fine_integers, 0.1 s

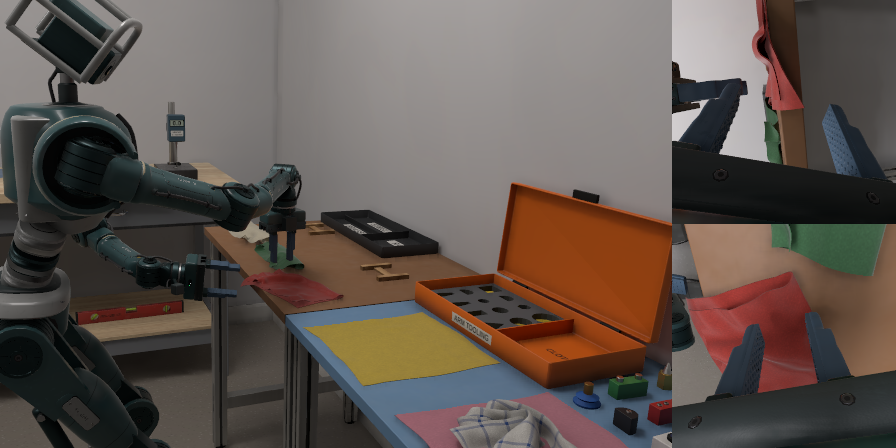R 519 73 53, -1 0 -100, 98 19 -1, 36. L 395 78 -2, 96 -25 -11, -3 32 -95, 70. Base. Camera -1 -1504 526, 38 90 -23, 92 -38 3
51939,7312,5255,-19904,-24150,62,3558,39479,7840,-226,-8761,15866,-11112,6977,0,0,0

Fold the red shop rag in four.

51936,7291,5237,-19902,-24148,62,3558,40801,7419,-276,-8765,15877,-11114,6977,5,0,0
